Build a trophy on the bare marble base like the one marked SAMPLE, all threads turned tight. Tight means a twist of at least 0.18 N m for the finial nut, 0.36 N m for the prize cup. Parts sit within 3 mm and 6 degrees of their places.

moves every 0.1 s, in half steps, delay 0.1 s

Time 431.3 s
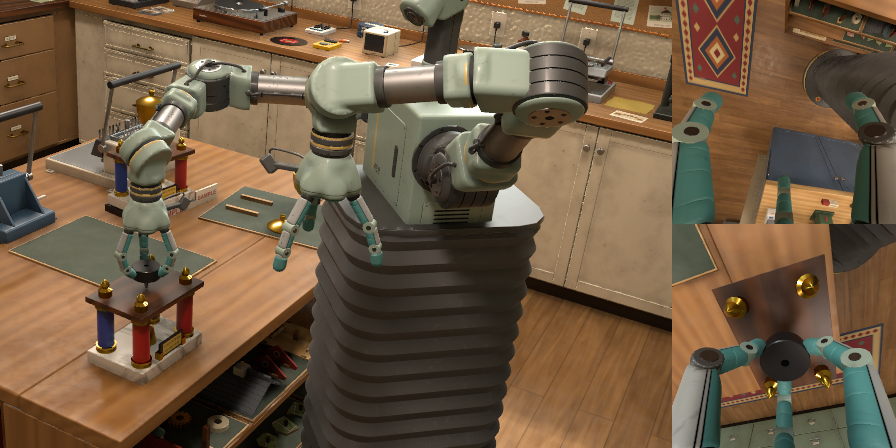C525 R424711626500600500528500404047t500469646i528516646m473516646e444636691 L507647533500600500472500596142t500582647i571459647m429459647e576575520

hold
R500514503
R500530503t500514496i480490492m519491493
R502540504t500505499i493496498m507497498
R503538502t500499500i501500500m499500500
R503526502t500498500i501501500m498501500
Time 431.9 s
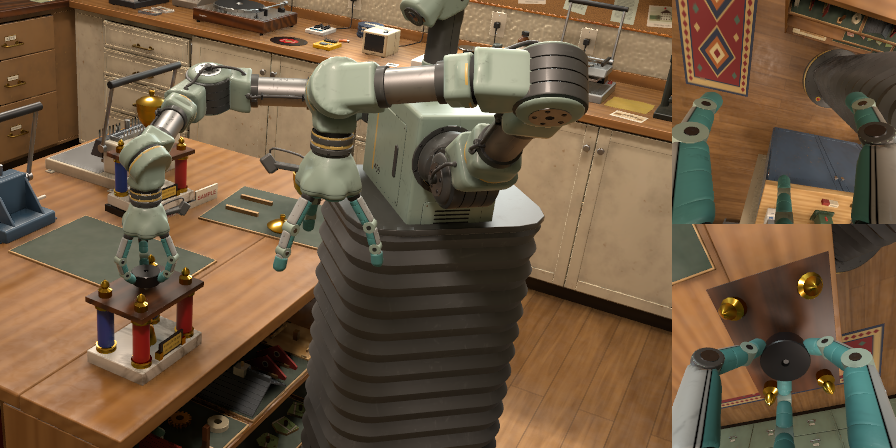C525 R424715626500600500528500404048t500469646i528517646m473516646e444638691 L507647533500600500472500596142t500582647i571459647m429459647e576575520

Rt500497500i502501500m498501500
Rt500496500i503501500m497502500
Rt500493500i506503500m493504500
Rt500494500
Rt500496500
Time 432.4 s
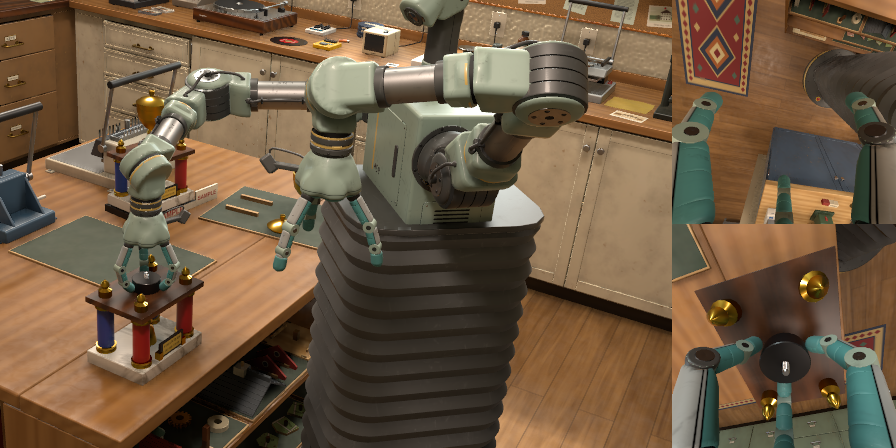C525 R424719626500600500528500404058t500463646i533518646m468519646e444641691 L507647533500600500472500596142t500582647i571459647m429459647e576575520

R502492504t500496500i503502500m496502500
R505470511t500488500i510506500m490505500
R508442523t500488500i511506500m489506500
R517420546500496500500i508505500
R527414573500494500500m496502500e503438573
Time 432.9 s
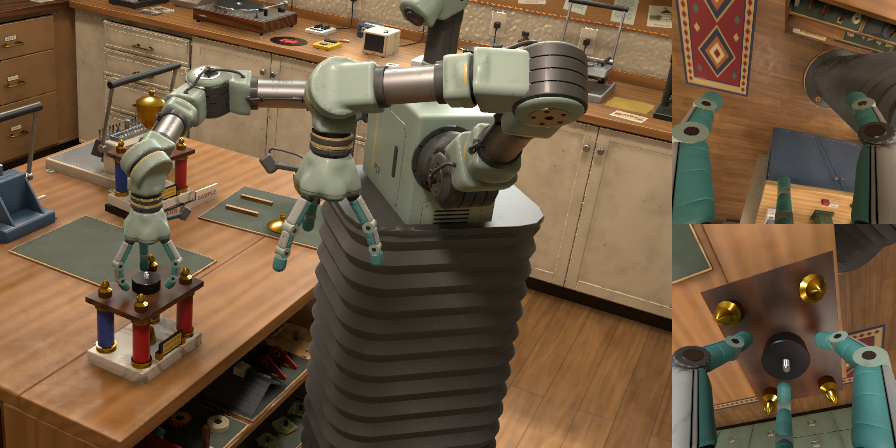C525 R424716626500600500528500404083t500450646i543524647m457525646e444639692 L507647533500600500472500596142t500582647i571459647m429459647e576575520

R540432606500488500500e510444605
R549456635500486500500
R556484657500484500500
R561500667500484500500
R564506670500484500500
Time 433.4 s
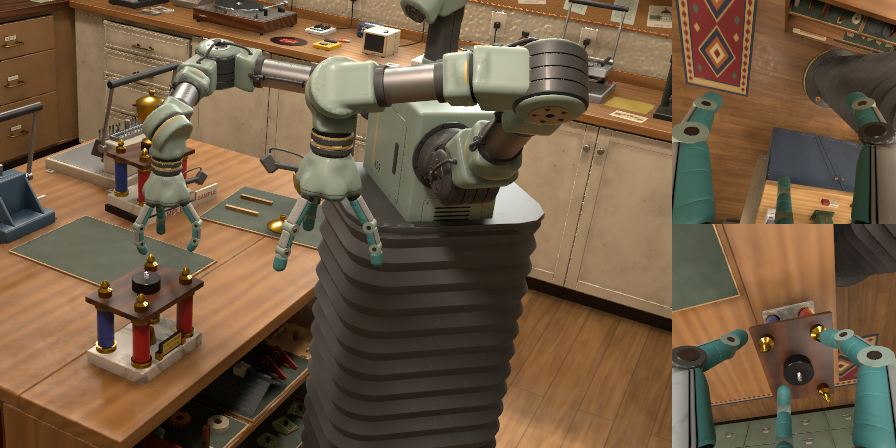C525 R430704643499600500534500406091t500447646i546527647m454527646e447629713 L507647533500600500472500596142t500582647i571459647m429459647e575575519

R566508671501482498500
R566510671501482498500
R564510670501482498500
R564510670501484498500
R565510668501484498500
